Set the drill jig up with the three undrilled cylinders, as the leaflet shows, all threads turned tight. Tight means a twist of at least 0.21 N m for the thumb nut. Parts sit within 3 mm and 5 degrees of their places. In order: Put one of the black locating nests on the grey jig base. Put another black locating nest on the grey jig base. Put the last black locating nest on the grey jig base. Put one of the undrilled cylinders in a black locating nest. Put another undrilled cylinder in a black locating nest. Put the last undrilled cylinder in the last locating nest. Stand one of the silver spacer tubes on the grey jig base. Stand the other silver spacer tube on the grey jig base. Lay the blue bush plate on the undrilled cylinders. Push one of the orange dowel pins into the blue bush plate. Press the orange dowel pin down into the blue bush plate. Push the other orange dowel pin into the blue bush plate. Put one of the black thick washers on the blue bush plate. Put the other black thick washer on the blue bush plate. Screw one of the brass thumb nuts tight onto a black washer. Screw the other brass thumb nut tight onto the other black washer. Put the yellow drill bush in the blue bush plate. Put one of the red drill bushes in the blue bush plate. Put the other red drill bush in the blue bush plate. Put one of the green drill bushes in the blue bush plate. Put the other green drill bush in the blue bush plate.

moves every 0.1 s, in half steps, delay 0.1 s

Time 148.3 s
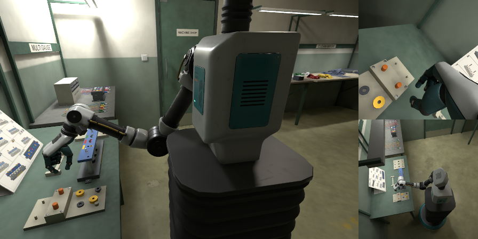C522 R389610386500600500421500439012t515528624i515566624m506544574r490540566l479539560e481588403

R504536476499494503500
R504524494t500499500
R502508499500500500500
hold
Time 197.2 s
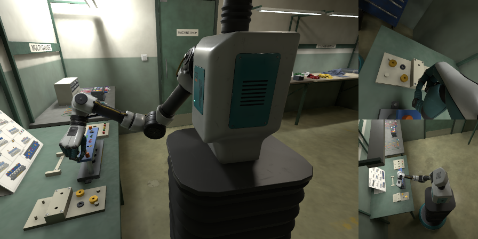C522 R400607404500600500492500400000t518539606i519551607m506543569r490541561l479540555e475581427

R473468600
R476480587502500499500
R486504554
R494520525
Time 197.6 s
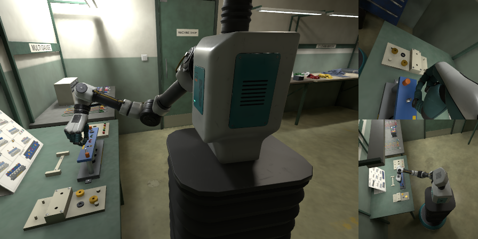C522 R395602423501600500492500400000t517539606i519551607m506543569r490541561l479540555e470571439

R501516506
hold
R504496498
hold
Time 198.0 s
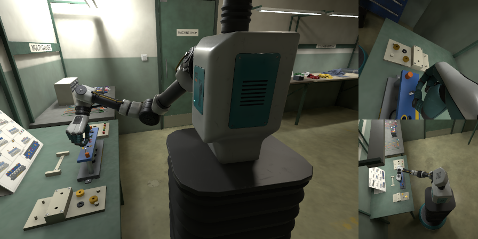C522 R394605425501600500492500400000t517539606i519551607m506543569r490541561l479540555e470570440

hold
R503484496501500502500t500499500i500502500
R504466494t499492501i498512501m500500502r500500502l500500502
R511466472500500504500t499485501i497520500m500500505r500499504l500499504
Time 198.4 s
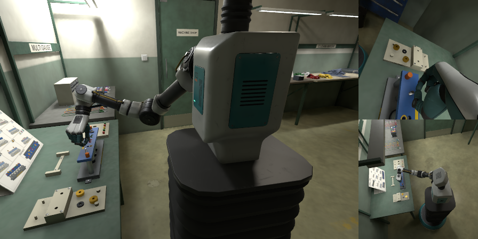C522 R395604425500600501492501400000t517538606i519552607m506543569r490541561l479540555e470570440

R520486441500500509500t499485501i497518500m500500505r500499504
R529512414501500511500t500490501m500500502r500500502
R532528402501500511500t500496500m500500501r500500501
R535538398502500513500t500499499i500501500
